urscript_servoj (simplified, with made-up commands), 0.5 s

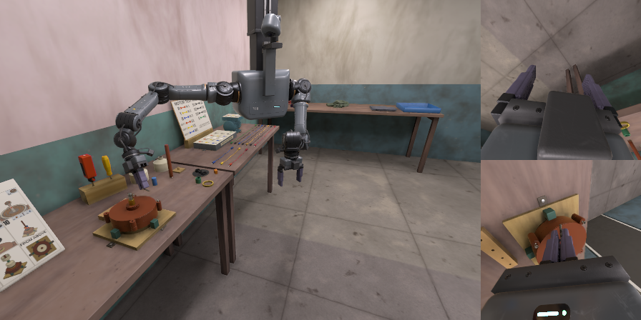R joints 47 98 -70 76 -46 31 121, 384 -696 928, 44 22 -87, 55 69 46, 8. L joints 24 -10 -41 89 21 -115 26, 461 -44 867, 0 0 -100, 7 -100 0, 94. Torso joints 407. Base. Camera 1300 -553 1374, -88 28 -38, 31 95 -3
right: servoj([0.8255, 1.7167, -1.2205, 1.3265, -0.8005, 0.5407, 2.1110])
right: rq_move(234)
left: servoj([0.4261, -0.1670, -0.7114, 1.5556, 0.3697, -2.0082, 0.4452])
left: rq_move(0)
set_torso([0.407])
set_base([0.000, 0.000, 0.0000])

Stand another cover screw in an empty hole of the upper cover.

right: servoj([0.8105, 1.6733, -1.1662, 1.1682, -0.6567, 0.5038, 1.8175])
right: rq_move(255)
left: servoj([0.4268, -0.1675, -0.7109, 1.5545, 0.3695, -2.0080, 0.4448])
set_base([0.000, 0.000, 0.0003])
